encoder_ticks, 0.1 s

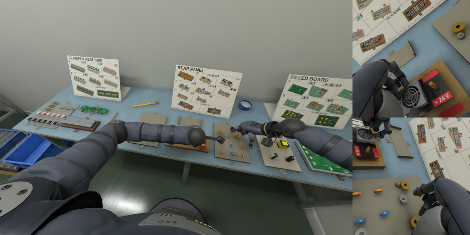R joints 66 67 -84 107 80 -40 -7, 508 -253 892, 0 0 -100, 70 71 0, 70, tips 15 -12 123, 15 103 125, 6 44 75, -10 40 66, -21 39 59. L joints 56 16 -86 103 20 -89 86, 484 -26 841, 0 0 -100, -100 -2 0, 23, tips 16 -20 106, 17 -73 107, 6 -45 64, -10 -42 57, -22 -41 52. Torso joints 719. Base. Camera 127 15 1427, 64 13 -76, 19 -98 0
2795,2811,1094,3265,2963,1590,1968,70,15,-12,123,15,103,125,6,44,75,-10,40,66,-21,39,59,2684,2225,1068,3216,2274,1032,3030,23,16,-20,106,17,-73,107,6,-45,64,-10,-42,57,-22,-41,52,719,0,0,2048

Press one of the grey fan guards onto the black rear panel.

2794,2818,1094,3275,2943,1592,2000,61,15,-4,125,15,95,126,6,44,75,-10,40,66,-21,40,60,2683,2225,1067,3215,2273,1033,3030,9,16,-23,106,17,-70,106,6,-45,64,-11,-42,56,-21,-41,52,719,0,0,2048
